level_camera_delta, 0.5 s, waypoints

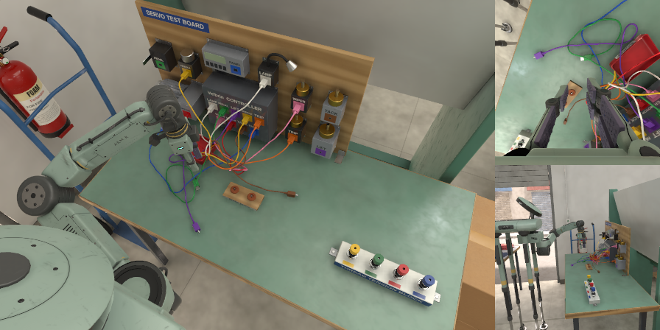R -213 817 580, 10 99 1, -13 0 99, 32. Base. Camera 1008, -5 83 56, 100 6 0

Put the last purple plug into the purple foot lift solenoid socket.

R491537449500567500500 B500500500
